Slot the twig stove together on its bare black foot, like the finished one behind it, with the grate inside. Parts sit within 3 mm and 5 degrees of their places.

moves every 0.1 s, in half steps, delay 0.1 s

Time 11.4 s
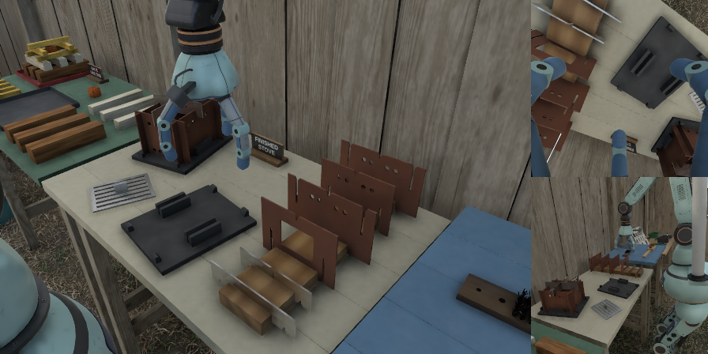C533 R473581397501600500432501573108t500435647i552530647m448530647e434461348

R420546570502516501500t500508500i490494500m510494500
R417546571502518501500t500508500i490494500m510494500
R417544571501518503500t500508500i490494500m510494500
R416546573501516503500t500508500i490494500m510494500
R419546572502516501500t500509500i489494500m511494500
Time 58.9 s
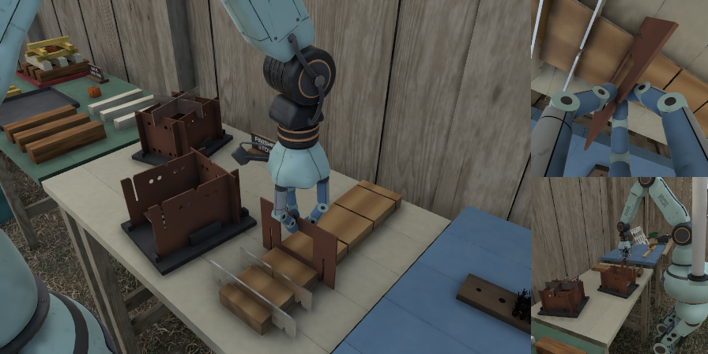C533 R510609385500600500569500572006t500488647i510506647m492505648e466477361

Rt500511496i488493494m510493493
R500498500t500516492i482490489m516490488
R500486500t500517491i482489488m518489487
R502474501i485489489m516488487
R500466500i484489488m516489487
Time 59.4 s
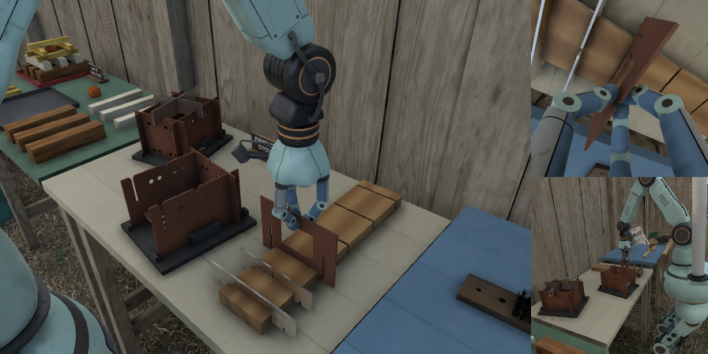C533 R510607385500600500569500572000t500491647i505504645m495504646e464475360

R500460500
R500446500
R497434501
R489416504499502502500
R477404508499504502500
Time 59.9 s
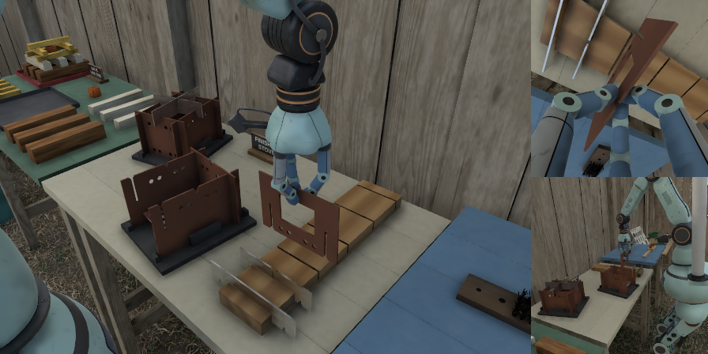C533 R509591385500600500569500572000t500491647i505504645m495504646e455469354

R457412514499504502500
R439424521499506502500
R421446527497506501500
R409466530499506502500
R402484530498506504500
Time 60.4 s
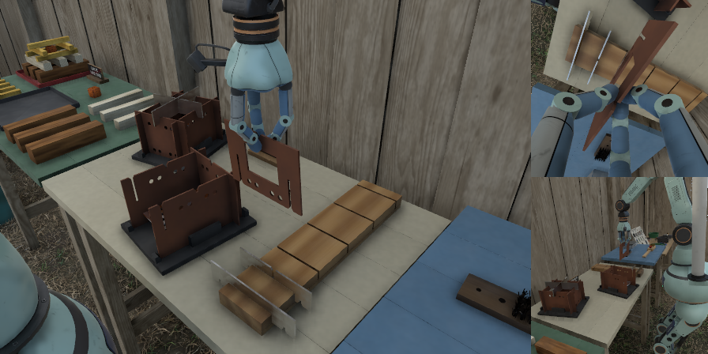C533 R491573391500600499573501568000t500491647i505504645m495504646e437461346

R400494531498506504500
R399498533498506504500
R399500533
R396502534501504503500
R399504533501504503500
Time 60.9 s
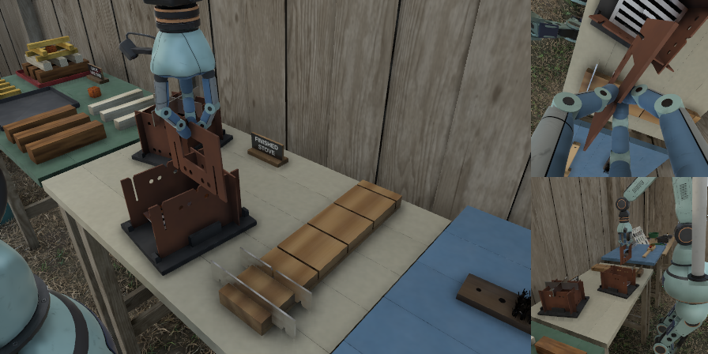C533 R466572399498600497576503565000t500491647i505504645m495504646e430459342

R406506531
R416510527
R439518520
R462522512
R482514507
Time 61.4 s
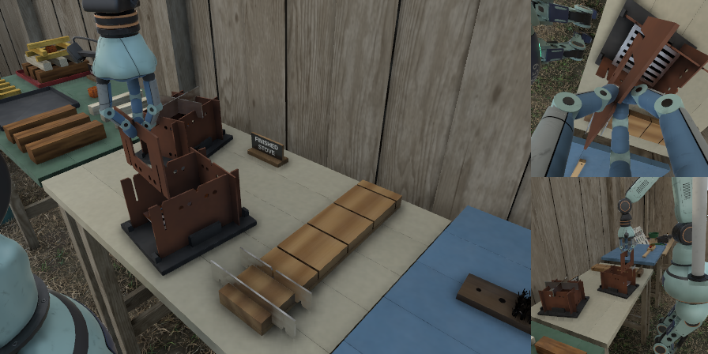C533 R444576406498600498577503564000t500491647i505504645m495504646e428459343

hold
hold
hold
R500506500499502502500
R500514500
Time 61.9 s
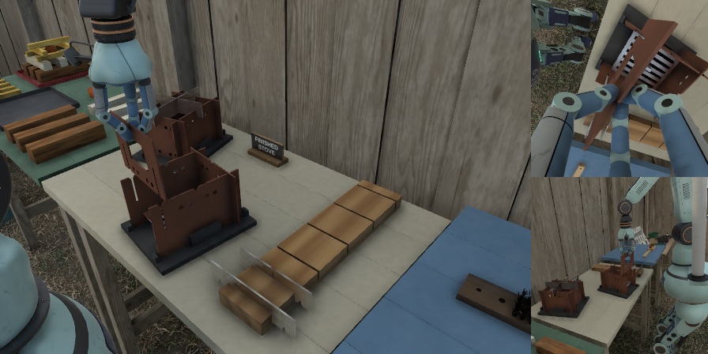C533 R443577406497600498577504564000t500491647i505504645m495504646e428459344

R500518500
R498520499
R498524499
R500528500
R502532501
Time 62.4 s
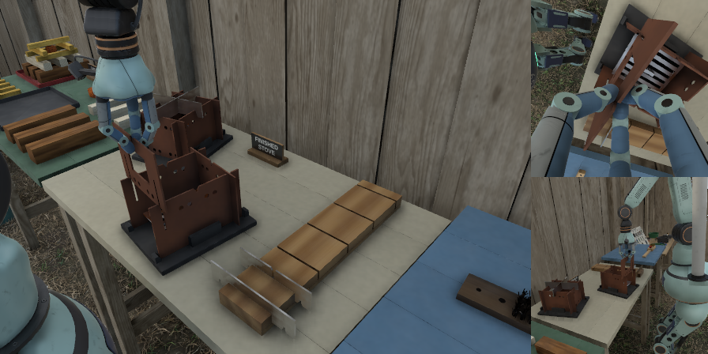C533 R443584406497600497577504563000t500491647i505504645m495504646e430461349

R500536500
R500536500
R500534500
R500528500
R498524499
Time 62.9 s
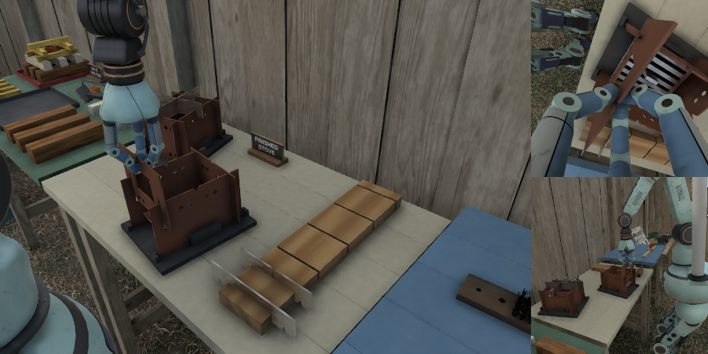C533 R443594406497600497577504563000t500491647i505504645m495504646e432463356

R499522497
R499524497
R500528500
R500532500
R500532500
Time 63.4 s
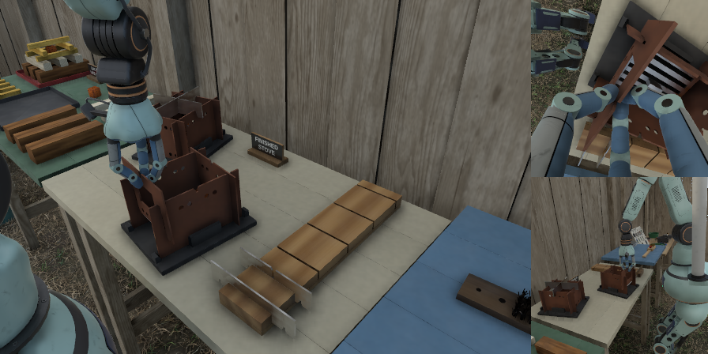C533 R443601406497600497577504563000t500491647i505504645m495504646e434465362

R500528500
R500524500
R500518500
R500514500
R498508499
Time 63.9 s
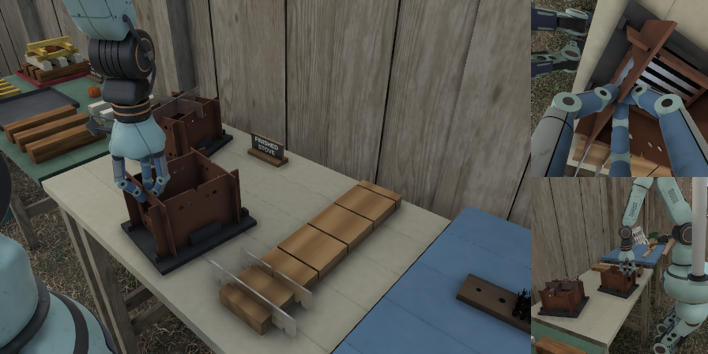C533 R443609406497600497577504563000t500491647i505504645m495504646e436469370

hold
hold
R500502500t500508496i491494495m509494495
R500500500t500499500i500499500m500499500
Rt500498500i502501500m498501500
R500496500t500496500i504502500m496502500
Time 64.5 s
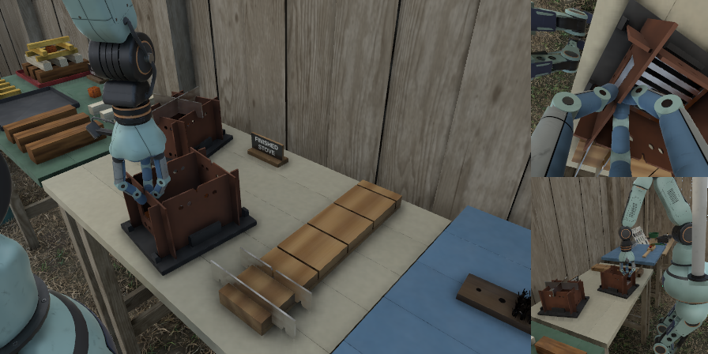C533 R443609406497600497577504563002t500489647i506505646m494505646e436469370

R500482500t500490499i509504500m490505500
R500468500t500482499i519509500m482509500
R503458497t500486500i517508501
R511452494i511505501m490505500
R531460483498498499500
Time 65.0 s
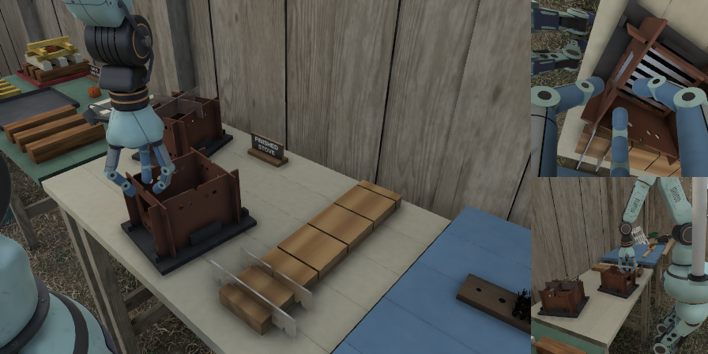C533 R444602406497600498577504563038t500472647i523513646m478514646e434466365

R552472470
R572482459501496498500
R586488452501494498500
R595494447501494498500
R597498446501494498500
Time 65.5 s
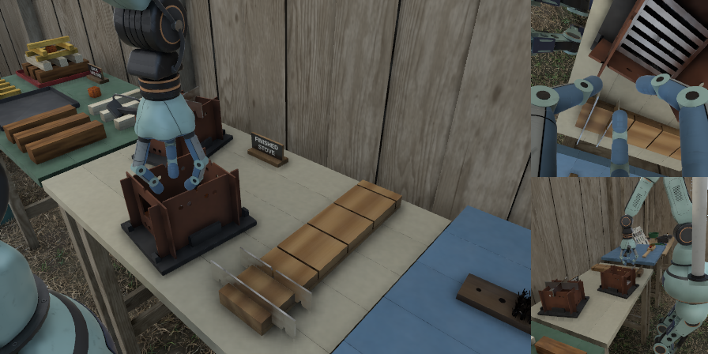C533 R461595396497600498575504566041t500471647i524514647m476515646e436463354

R595500447502494496500
R593502446500492496500
R595508445500492496500
R593516446501494498500
R583532453501496498500
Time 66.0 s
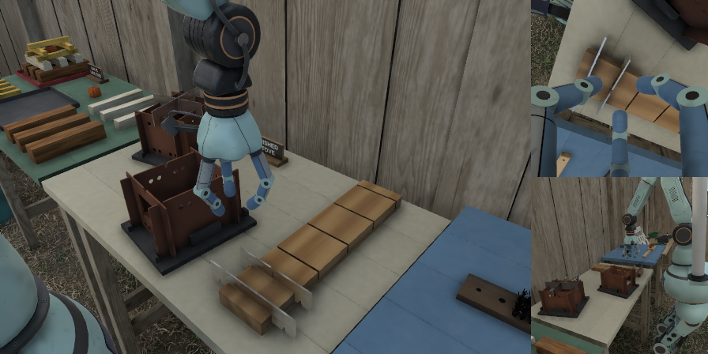C533 R487596381499600500570501571041t500471647i524514647m476515646e444464351

R572548459500496496500
R554562471
R534566482
R517558490
R506542496
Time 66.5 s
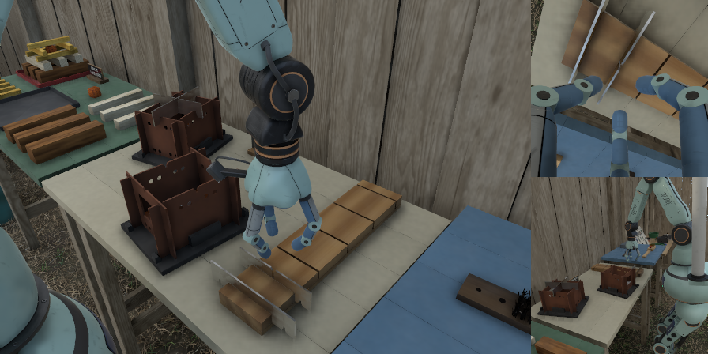C533 R502610373500600500569500573041t500471647i524514647m476515646e461472355

R501524498
hold
R500500500
hold
R500502500t500506500i496498500m503498501
R500516500
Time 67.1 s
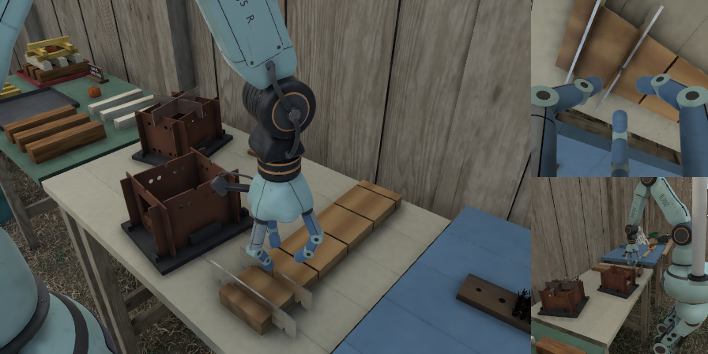C533 R503615372500600500569500573039t500473647i524514647m476514646e466475357

R499530502t500506500i496498500m504497500
R499536502t500506500i496498500m505497500
R500538500t500505500i496498500m505497500
R499532497t500506500i496497500m505497500
R497522497t500506500i496497500m505497500
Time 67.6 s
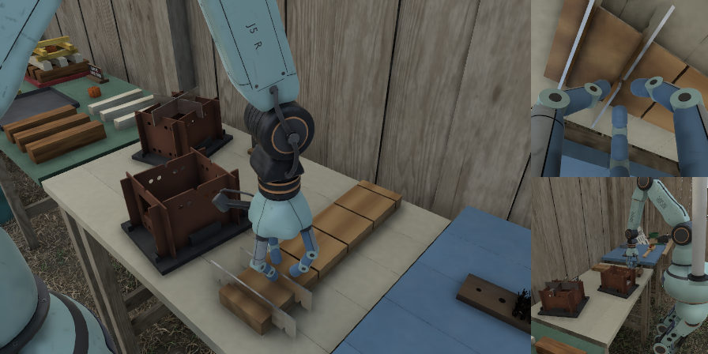C533 R502624372500600500569500573023t500482647i518510647m483510647e472481360

R497512497t500505500i496497500m505497500
Rt500506500i495498500m505497500
Rt500506500i495498500m505497500
R500500500t500506500i495498500m505497500
Ri495497500m505497500
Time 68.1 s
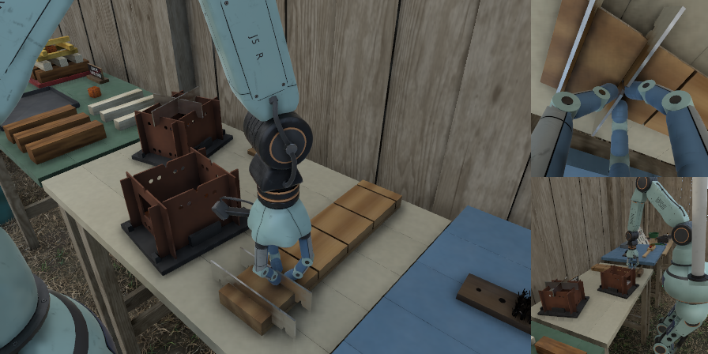C533 R502625372500600500569500572008t500490647i512507647m489507648e473482361

Rt500500499i497498500m506496499
Ri500499499m506495499
Rt500507497i495496497m506495496
Rt500514494i488492492m511492491
Rt500518491i482489488m517489486
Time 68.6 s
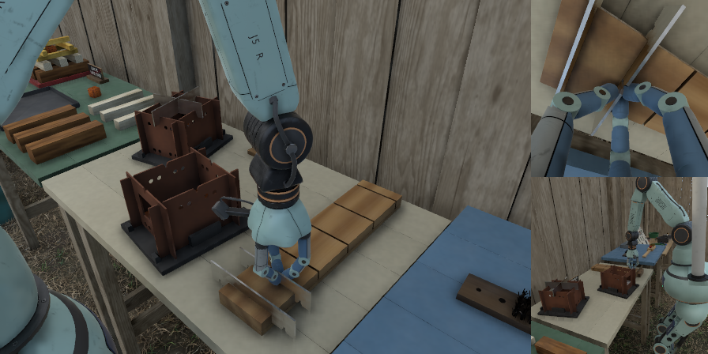C533 R502625372500600500569500573002t500491647i508506646m494506647e473482361

Rt500518490i483489488m517487486
hold
R500496500m516487488
R500486500
R502474501
R502468501
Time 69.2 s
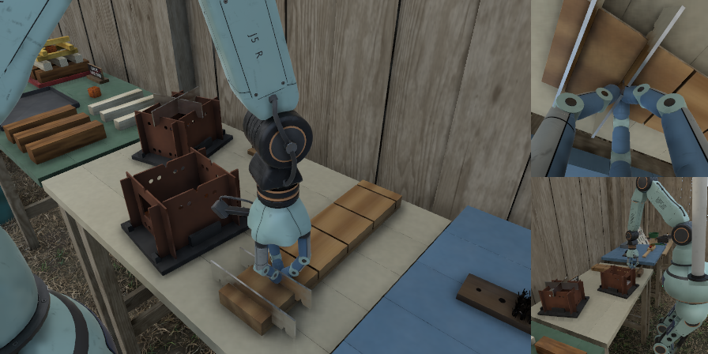C533 R502623372500600500569500573000t500492647i506506645m495505646e471480360

R500462500
R499448502
R497430503499502502500m514487488
R490414509500504504500
R481406518501504503500
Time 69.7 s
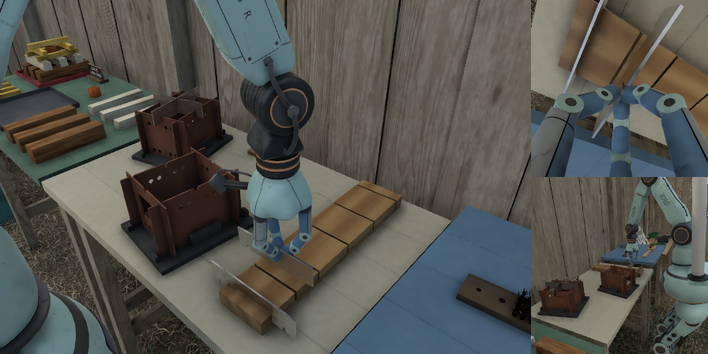C533 R502611372500600500569500572000t500492647i506506645m495505646e463473355

R467412536501506503500
R452428551500506504500
R438452563500506504500i484489488m514487489
R430472572500506504500
R426488577500506504500
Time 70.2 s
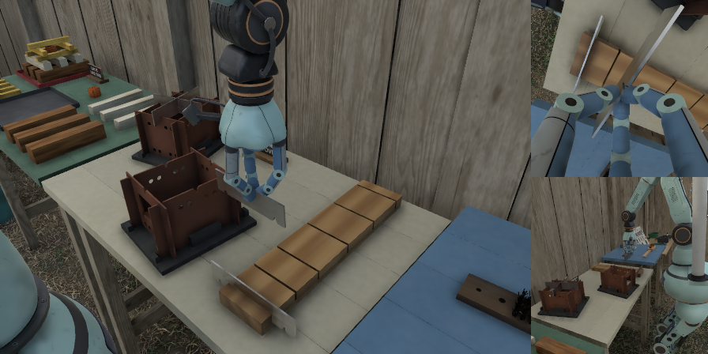C533 R489590385497600500573502568000t500492647i506505645m495505646e443463350

R423496578500506504500
R423502578503506503500m513487490
R424506576503506503500
R428510571
R436514564i484489489m517488488
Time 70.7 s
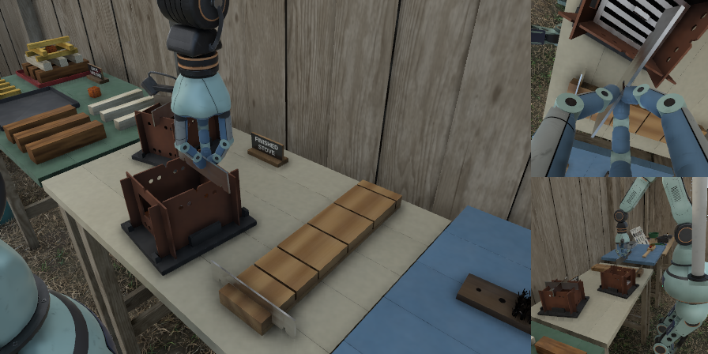C533 R470589404495600501577503564000t500492647i506506645m495505646e439464355

R453518547
R472522529
R486516513
R496506505
hold
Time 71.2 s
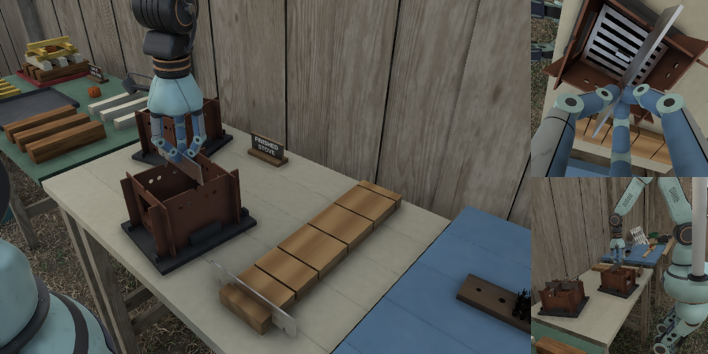C533 R459593415495600501577504564000t500492647i506506645m495506646e438466362

hold
R498504499497502503500
R497510501
R499514502497502501500
R500516500
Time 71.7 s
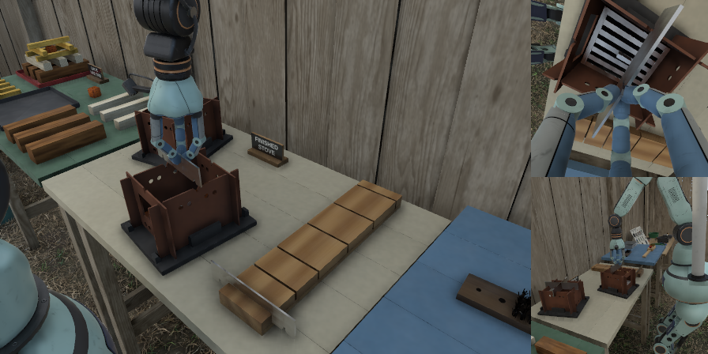C533 R459594415493600500578505563000t500492647i506506645m495506646e439467364

R500516500
R500516500
R500516500
R500514500
R500512500
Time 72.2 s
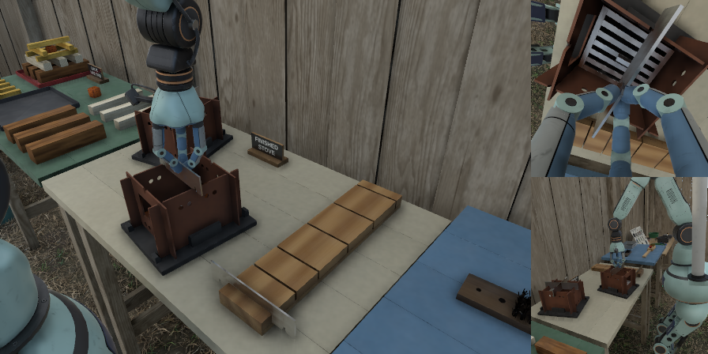C533 R459599415493600499578506562000t500492647i506506645m495506646e441469368

R501508498
R500506500
R500504500
R500502500
hold
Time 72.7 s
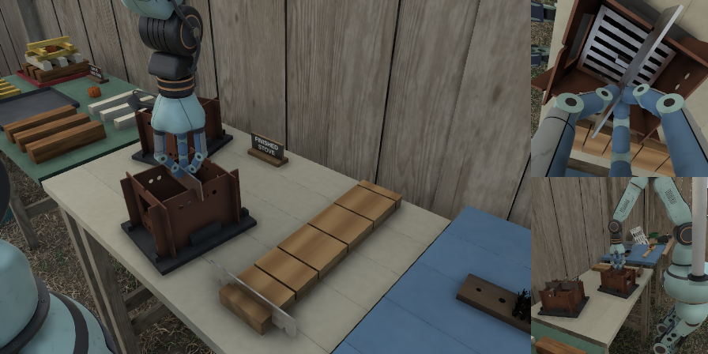C533 R459601415493600499578506562000t500492647i506505645m495505646e442470369

Rm516487487
hold
Rt500513493i488491492m512490491
Rt500504498i496497498m504497498
R500498500t500499500i501501500m499501500
Rt500497500i503502500m497502500
R500496500t500496500i504502500m496502500
R500480500t500483499i514507500m486506500
R501466498t500482499i515507501m483507500
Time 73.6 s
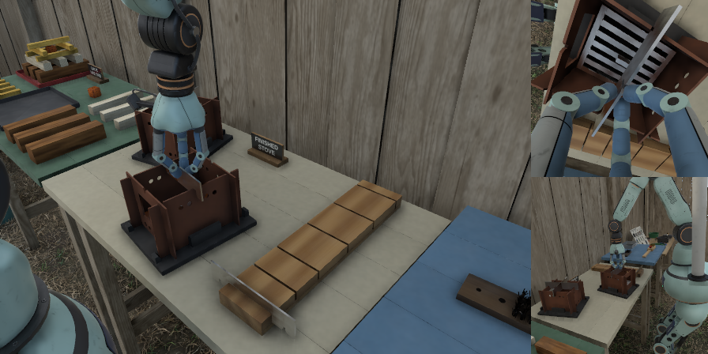C533 R459600415493600499578506562009t500487647i510508646m492508646e441470368

R508460486t500487499
R520460469500498500500
R539468445501496498500i503501500
R553480423499496497500
R561490409499494497500
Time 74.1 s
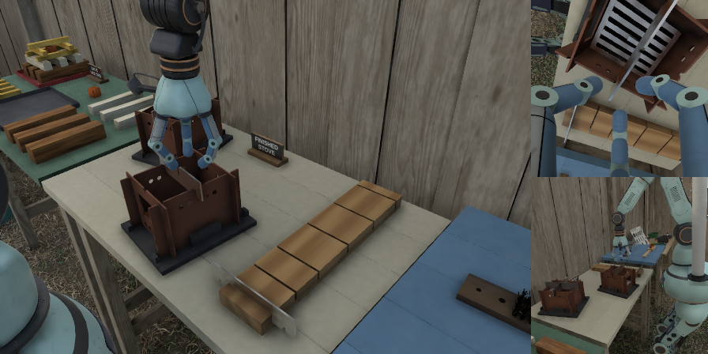C533 R467590403494600499577505564041t500472646i524514647m476514646e439464355

R565496404500492496500
R566498402500492496500
R567502400500492496500
R566510402500492496500
R565522404498494495500
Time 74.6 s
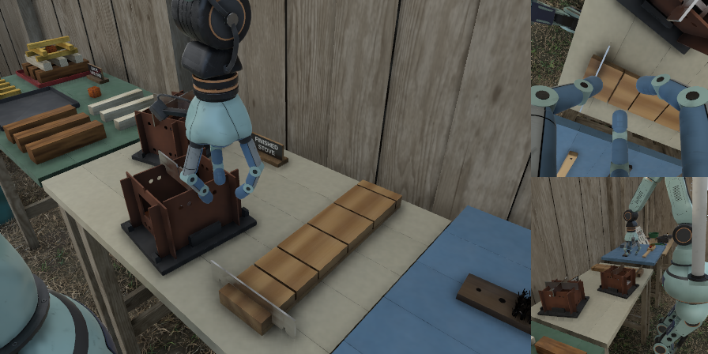C533 R483590379497600501572502569041t500472646i524514647m476515646e439462347

R555544417498494495500
R544564432
R532578451499496497500
R520584469
R509572484
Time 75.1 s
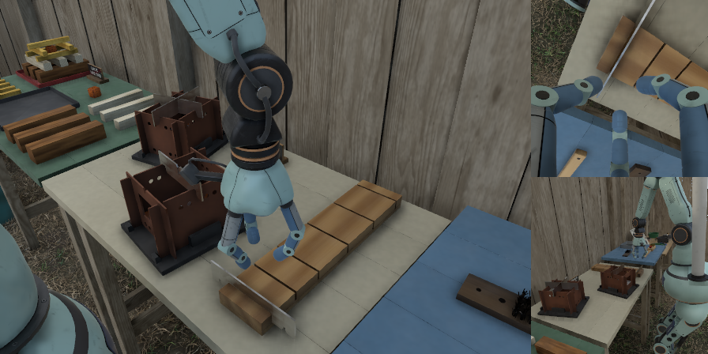C533 R495605361499600501569500573041t500472646i524514647m476515646e453466348

R502550494
R500524500499500497500
R500506500
hold
hold
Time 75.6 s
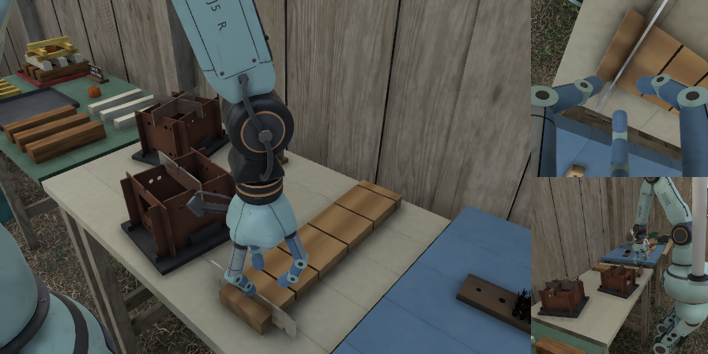C533 R496614360500600500569500573041t500472646i524514647m476515646e464472351

R500518500t500504500i496497500m504498500
R500534500
R500538500t500504500i496497500m504497500
R498536499t500504500i496498500m504497500
R497532497t500504500i496498500m504497500
